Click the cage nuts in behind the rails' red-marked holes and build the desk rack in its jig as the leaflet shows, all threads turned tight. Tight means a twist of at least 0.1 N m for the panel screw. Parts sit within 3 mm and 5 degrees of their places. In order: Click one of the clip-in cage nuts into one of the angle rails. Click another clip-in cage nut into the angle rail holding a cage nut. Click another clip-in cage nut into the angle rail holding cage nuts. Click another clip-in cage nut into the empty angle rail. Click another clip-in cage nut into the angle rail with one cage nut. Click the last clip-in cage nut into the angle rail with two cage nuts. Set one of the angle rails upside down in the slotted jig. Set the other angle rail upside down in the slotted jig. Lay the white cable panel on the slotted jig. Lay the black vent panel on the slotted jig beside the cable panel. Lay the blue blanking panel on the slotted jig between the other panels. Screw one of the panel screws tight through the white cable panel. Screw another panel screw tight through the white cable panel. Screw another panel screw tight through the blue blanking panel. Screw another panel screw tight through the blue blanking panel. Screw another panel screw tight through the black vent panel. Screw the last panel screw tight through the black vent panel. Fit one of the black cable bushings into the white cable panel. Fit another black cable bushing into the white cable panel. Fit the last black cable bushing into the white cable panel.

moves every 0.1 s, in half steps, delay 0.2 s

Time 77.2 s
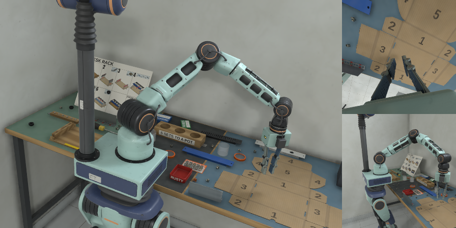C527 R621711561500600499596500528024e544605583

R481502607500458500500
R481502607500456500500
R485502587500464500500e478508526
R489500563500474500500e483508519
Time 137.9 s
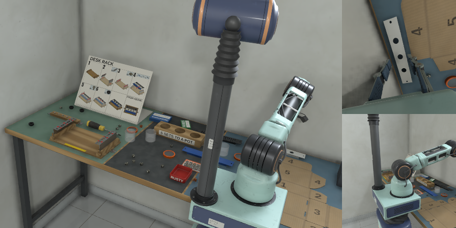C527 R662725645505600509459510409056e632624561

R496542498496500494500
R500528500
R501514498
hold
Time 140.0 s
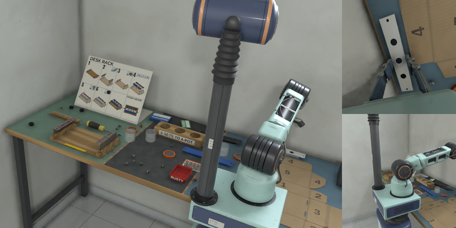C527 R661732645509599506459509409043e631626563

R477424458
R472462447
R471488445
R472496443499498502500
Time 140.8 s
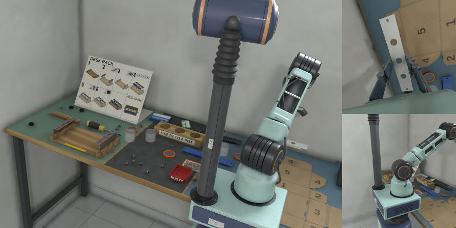C527 R651711626508599507460510409043e626595548

R472500443497498501500
R461500427
R448498407
R445498399497498501500
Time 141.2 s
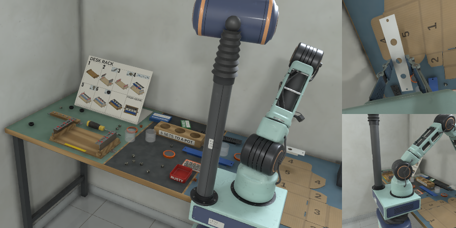C527 R643711609509599507461510408043e621583537

R452498408
R461498427
R479500461
hold
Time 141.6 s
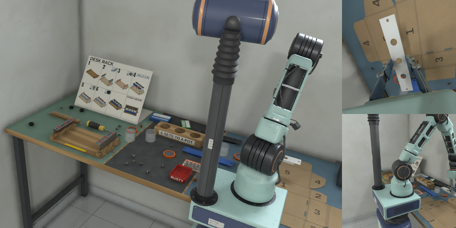C527 R633710591509599507462510408043e615575529

R502500501
hold
hold
B500502500
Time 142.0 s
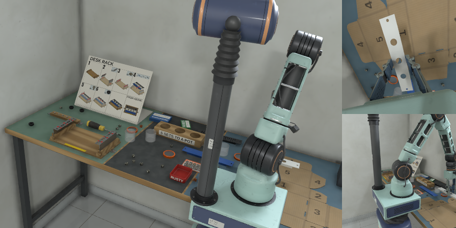C527 R630710586508599506462509408043e614573527

B500506500
B500511500
B500515500
B500518500
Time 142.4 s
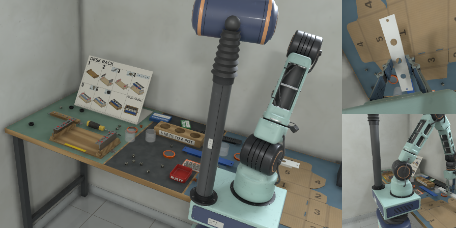C527 R630710586508599506462509408043e613573527

B500521500
B500525500
B500529500
B500532500
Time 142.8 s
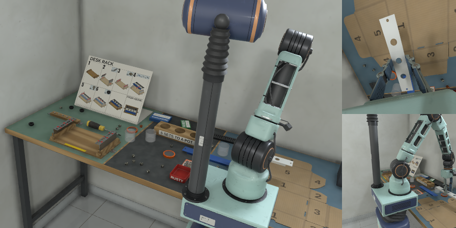C527 R623710590508599506462509408043e606573530

B500533499
B500535499
B500537500
B499538500
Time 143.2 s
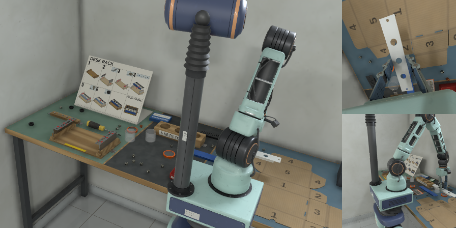C527 R609710596508599506462509408043e590573537

B499538500
B500538500
B500538500
B500538500
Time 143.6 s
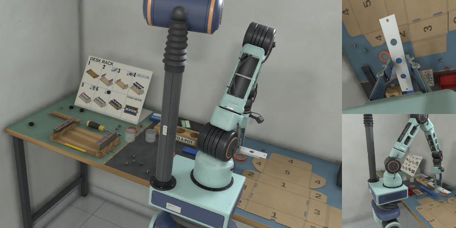C527 R595710601508599506462509408043e579573541

B500536499
B500534499
B500532500
B500529500
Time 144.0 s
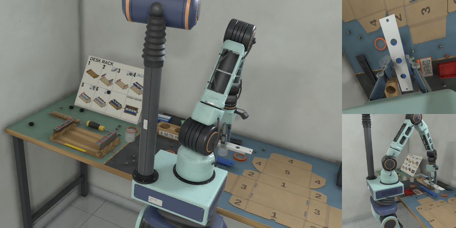C527 R579710608508599506462509408043e561573549

B500526500
B500522500
B500519500
B500516500
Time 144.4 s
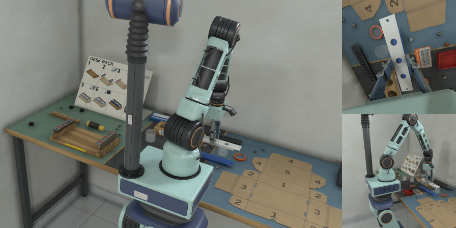C527 R569710613508599506462509408043e552573553

B500512500
B500507500
hold
hold
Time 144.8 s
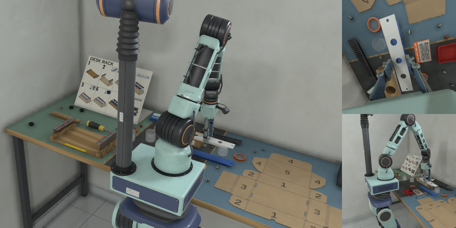C527 R562710616508599506462509408043e546573556

hold
hold
hold
R466498503
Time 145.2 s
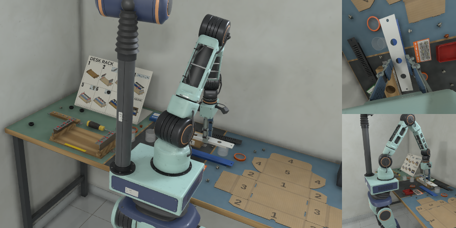C527 R562710616508599506462509408043e545573556

R429498505
R398498510498500499500
R383500510497500501500
R376500511497500503500
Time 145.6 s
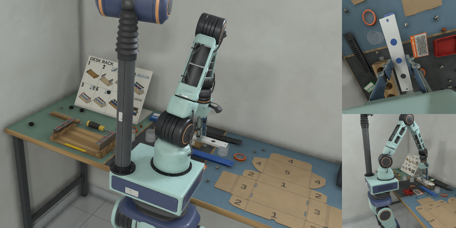C527 R552710616508599506461509408043e542572557

R381500509
R399500508
R422500506499500502500
R437498506
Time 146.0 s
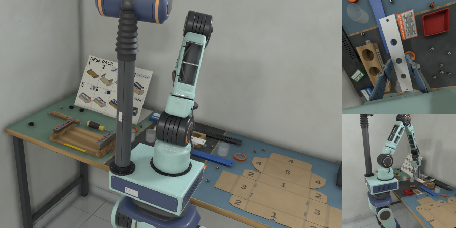C527 R524710619508600504461507408043e529572562

R439498507498500504500
R417500507
R397500509497502501500
R394500510
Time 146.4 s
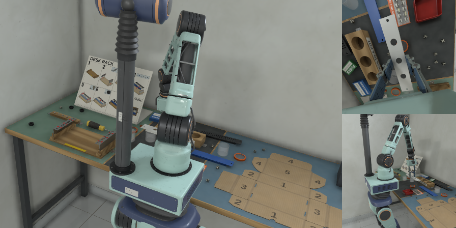C527 R509710620506600503461505408043e523573564

R407500509499500502500
R433500505
R446498504
R428498507499500502500
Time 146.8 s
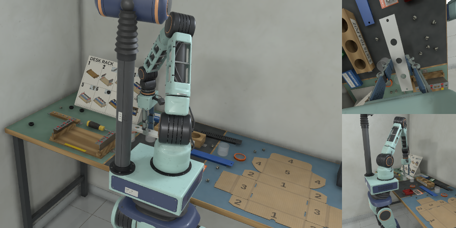C527 R490711621506600502460504408043e516576568

R401500509497500501500
R390500510
R398500510499500502500
R422498506
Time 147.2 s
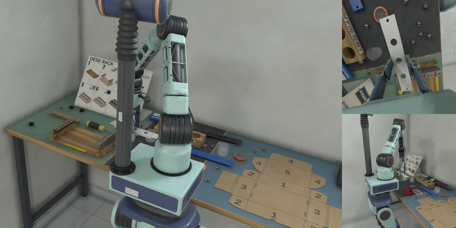C527 R473710623506600500460503408043e509579572

R442500504
R435500505499500502500
R414500508
R392498509499500502500
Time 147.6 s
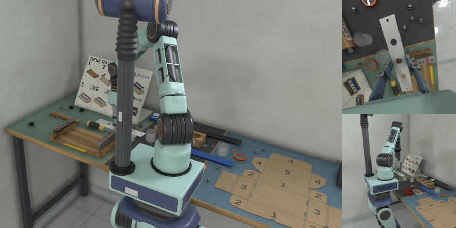C527 R457711624505600500460502408043e501584575

R381500509499502502500
R379502510
R385506510498500504500
R410518508
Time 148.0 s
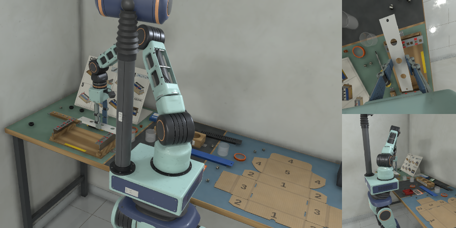C527 R433711626505600498459500409043e489592579

R444526505
R473520502
R492506503
hold
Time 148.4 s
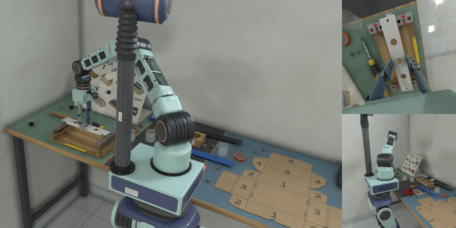C527 R416715627504600497459499409043e477604583

hold
hold
hold
hold
R500512496507500494500
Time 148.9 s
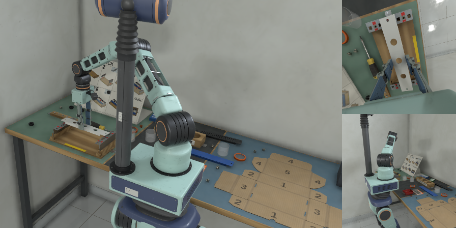C527 R416715628503600498459499409043e477605583

R499524493515500489500
R496524494513500490500
R498514499
R502508501
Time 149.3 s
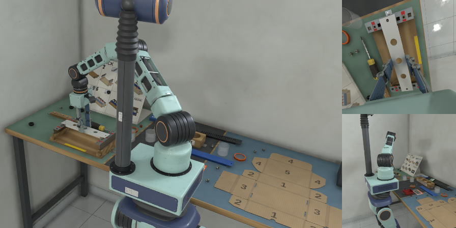C527 R416718627508600504460507409043e473605581

hold
hold
R501502498501500498513
hold
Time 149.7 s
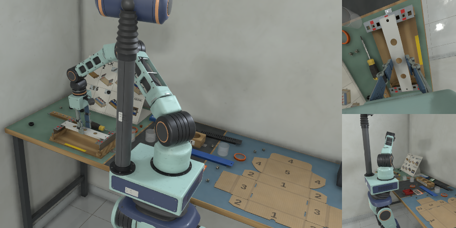C527 R416720627509599505459508409043e472605580

hold
hold
R499498502
R500488500
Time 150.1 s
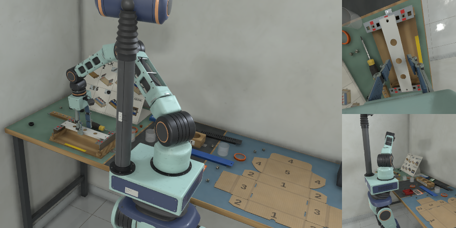C527 R416720627509599506460509409056e471605580

R500476500
R500470500
R500474500
R500484500
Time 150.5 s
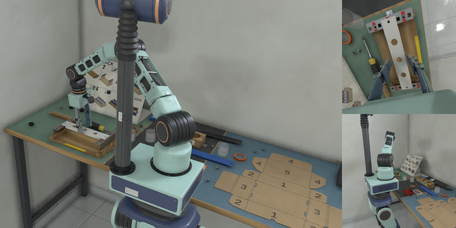C527 R416717627509599506460509409056e472604579

hold
hold
hold
hold
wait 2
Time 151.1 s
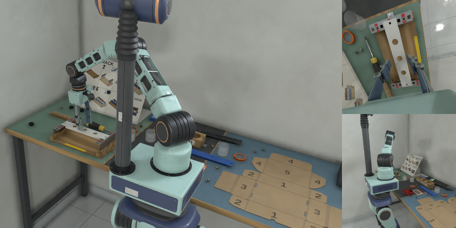C527 R416714627509599506460509409056e473602578

R532490507499498502500
R567484515
R602486525
R616496529497500501500
R624498530497498501500
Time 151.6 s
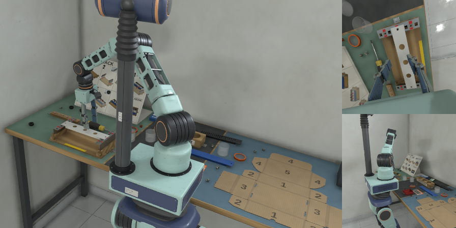C527 R428712630508599506460509409056e481596579

R622498529497498501500
R597500521
R571500517499500502500
R561500515
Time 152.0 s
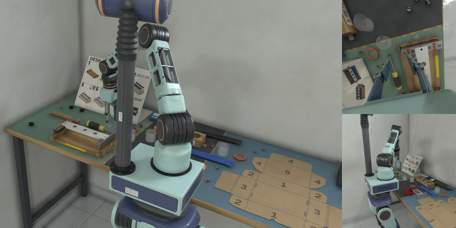C527 R451711635507600505461507408056e493591580

R571500517
R593500521498498499500
R608500526497498501500
R597500521
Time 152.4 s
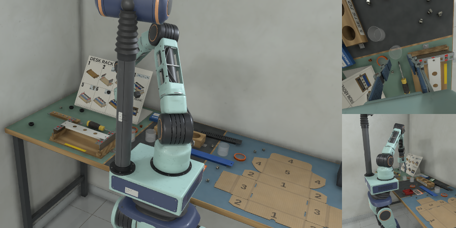C527 R469711639506600504462506408056e505587580

R575500518
R563500515500498500500
R568500518
R591500521499500502500
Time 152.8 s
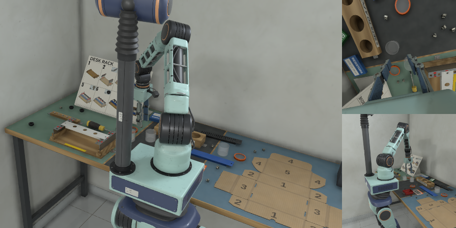C527 R485711643505600503462505408056e513586581

R608500526499498502500
R597500523
R576500516
R561500515498500499500
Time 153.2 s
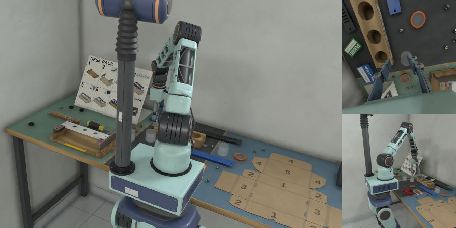C527 R506711648504600503463504407056e524586581

R567500517497500501500
R590500523
R608500526499498502500
R599500522
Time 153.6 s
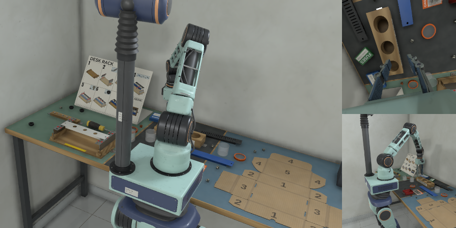C527 R521711652503600502464502407056e532588582

R577500517
R563500515
R566500514500500500500
R591502521499498502500
